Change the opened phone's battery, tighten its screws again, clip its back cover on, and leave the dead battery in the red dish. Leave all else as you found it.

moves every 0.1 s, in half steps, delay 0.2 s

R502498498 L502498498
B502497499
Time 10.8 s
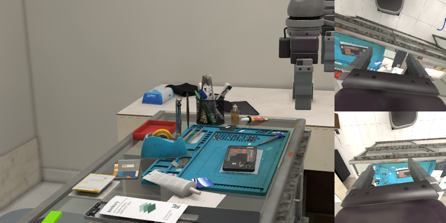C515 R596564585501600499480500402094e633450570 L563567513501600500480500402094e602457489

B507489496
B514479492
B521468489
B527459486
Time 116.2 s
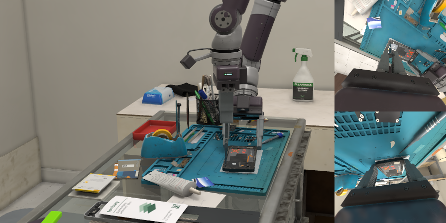C515 R544615588488580441598500480074e581507622 L531588556500600500500500600014e564470547

L504498500
L504496500
hold
L504496498
L504498498
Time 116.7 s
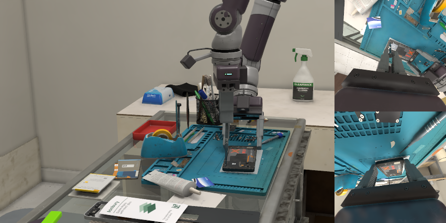C515 R544615588488580441598500480074e581507622 L531587556500600500500500600014e565470547

L504500500
L502502500
L502502500
hold
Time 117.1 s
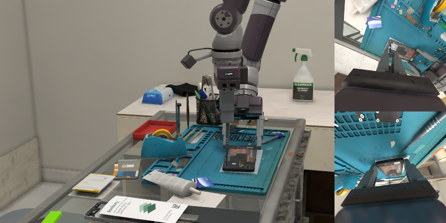C515 R544615588488580441598500480074e581507622 L531588556500600500500500600014e564470547

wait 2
L502498500
L502496500
L502496500
hold
L502498500
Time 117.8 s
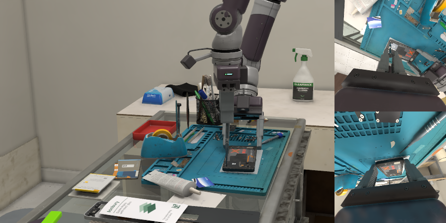C515 R544615588488580441598500480074e581507622 L531587556500600500500500600014e565470547

L502500500
L502502500
L502502500
hold
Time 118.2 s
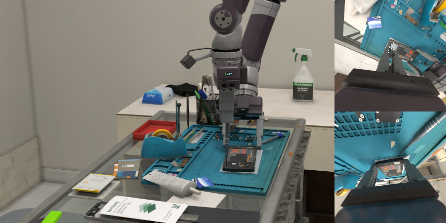C515 R544615588488580441598500480074e581507622 L531588556500600500500500600014e564470547

hold
hold
L502502500
L502502500500494500500
L504502500500488500500
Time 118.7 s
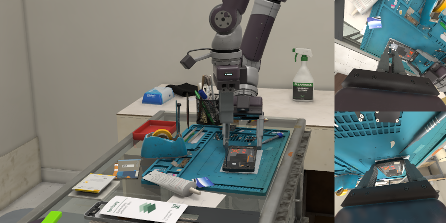C515 R544615588488580441598500480074e581507622 L531588556500600500500500600014e564470547

L504502500500484500500
L504502500500482500500
L504502500500476500500
L504502500500472500500
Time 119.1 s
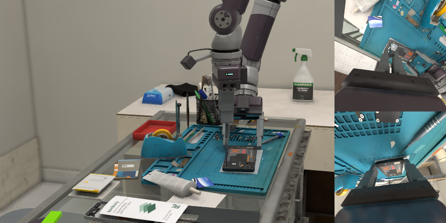C515 R544615588488580441598500480074e581507622 L531588556500600500491500600014e564470547

L504502500500464500500
L502502500500458500500
L502502500500446500500
L502502500500434500500
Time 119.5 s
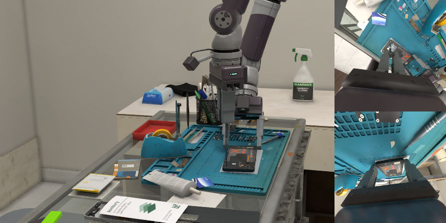C515 R544615588488580441598500480074e581507622 L531588556500600500469500595014e564470547

L504502502500414500500
L504502502500396500500
L502502500500386500500
L502502500500384500500
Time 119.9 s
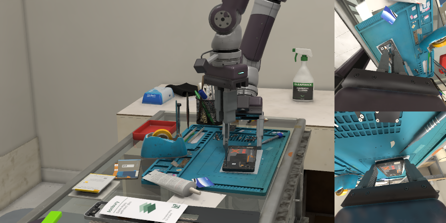C515 R544615588488580441598500480074e581507622 L531588556500600500425500567014e564470547

L502502500500382500500
L502502500500384500500
L502502500500384500500
L502502500500384500500
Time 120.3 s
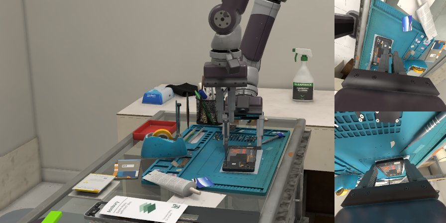C515 R544615588488580441598500480074e581507622 L531588556501600500401500489014e564470547

L502502500500384500500
L502502498500384500500
L504502498500384502500
L504502500500382502500
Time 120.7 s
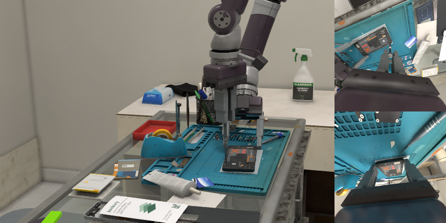C515 R544615588488580441598500480074e581507622 L530588556501600500441500420014e564470547

L504502500500384500500
L502502500502384500500
L504502500502384500500
L504502500502382500500
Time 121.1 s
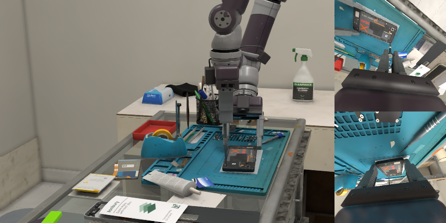C515 R544615588488580441598500480074e581507622 L531588556500600500520500402014e564470547

L504502500500382500500
L504502500500384500500
L504502500500386500500
L504502500502384500500
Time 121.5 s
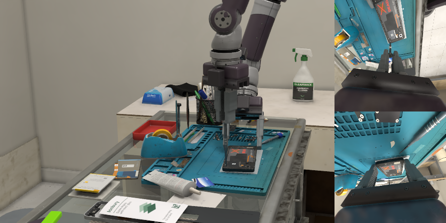C515 R544615588488580441598500480074e581507622 L531588556500600500586500450014e564470547

L504502500502384500500
L504502500500384500500
L504502500500384500500
L504502500500390500500
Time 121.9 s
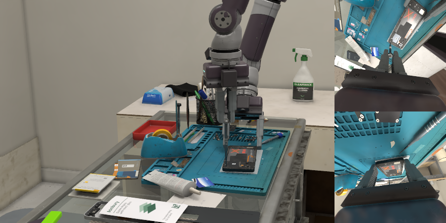C515 R544615588488580441598500480074e581507622 L531588556500600500592500539014e564470547

L504496500500430500500
L502492500500472500500
hold
hold
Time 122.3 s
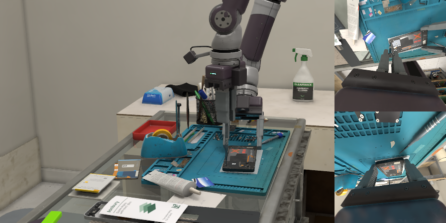C515 R544615588488580441598500480074e581507622 L531587556500600500561500580014e565470547

hold
L504498500500546500500
L504498500500590500500
L502498500500610500500
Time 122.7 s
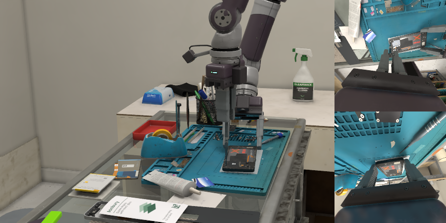C515 R544615588488580441598500480074e581507622 L531587556500600500562500579014e565469547

L502498500500608500500
L502498500500610500500
L502498500500610500500
L502498500502612500500
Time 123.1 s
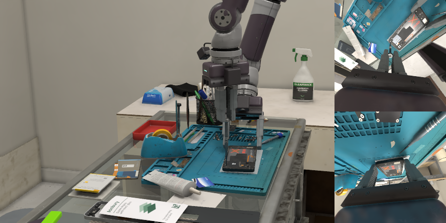C515 R544615588488580441598500480074e581507622 L531587556500600500599500512014e565469547

L502498500502612500500
L502498500500610500500
L502498500498612502500
L502498502500612500500
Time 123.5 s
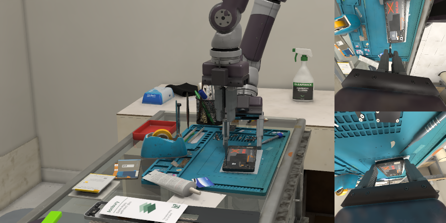C515 R544615588488580441598500480074e581507622 L531587556500600501578500437014e565469546

L504498502500610500500
L502498500500610500500
L504498500500610500500
L502498500500612500500
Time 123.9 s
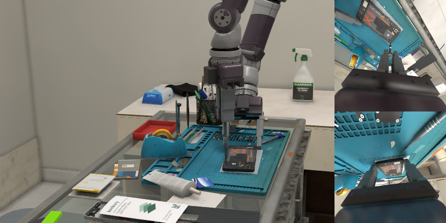C515 R544615588488580441598500480074e581507622 L531587556500600500509500400014e565469547

L502498500500612502500
L502498500500612502500
L504498500500610502500
L504498500498610500500
